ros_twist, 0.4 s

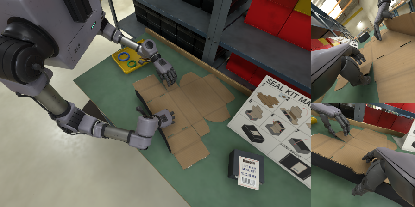R 336 -43 27, -28 23 -93, 71 70 -4, 95, tips 15 -7 124, 26 104 125, 5 104 125, -16 105 122, -39 101 104. L 320 189 29, 33 -25 -91, -73 54 -41, 49, tips 15 -15 124, 23 -79 125, 5 -79 125, -14 -79 122, -35 -80 110. Base. Camera 475 -432 841, -19 49 -85, 96 26 -6

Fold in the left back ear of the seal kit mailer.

right_twist: {linear: {x: 0.000, y: 0.000, z: 0.000}, angular: {x: 0.00, y: 0.00, z: 0.00}}
right_gripper: {position: 0.095}
right_thumb: {thumb_x: 0.000, thumb_y: 0.000, thumb_z: 0.000}
right_index: {index_x: 0.000, index_y: 0.000, index_z: 0.000}
right_middle: {middle_x: 0.000, middle_y: 0.000, middle_z: 0.000}
right_ring: {ring_x: 0.000, ring_y: 0.000, ring_z: 0.000}
right_little: {little_x: 0.000, little_y: 0.000, little_z: 0.000}
left_twist: {linear: {x: 0.073, y: -0.082, z: 0.097}, angular: {x: 0.17, y: 0.23, z: -0.03}}
left_gripper: {position: 0.044}
left_thumb: {thumb_x: 0.000, thumb_y: 0.000, thumb_z: 0.000}
left_index: {index_x: 0.000, index_y: 0.012, index_z: 0.000}
left_middle: {middle_x: 0.000, middle_y: 0.014, middle_z: 0.000}
left_ring: {ring_x: 0.001, ring_y: 0.014, ring_z: -0.001}
left_little: {little_x: 0.004, little_y: 0.012, little_z: 0.000}
cmd_vel: {linear: {x: 0.000, y: 0.000}, angular: {z: 0.000}}
